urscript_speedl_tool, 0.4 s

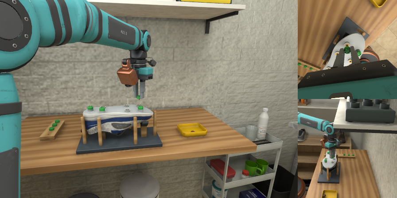R -41 200 767, 0 100 0, 85 0 -52, 20. Camera 398, 0 27 96, 100 -1 0

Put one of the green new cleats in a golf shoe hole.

speedl(in_tool([0.000, -0.002, 0.018, 0.00, 0.00, 0.00]), a=5)
rq_move(254)
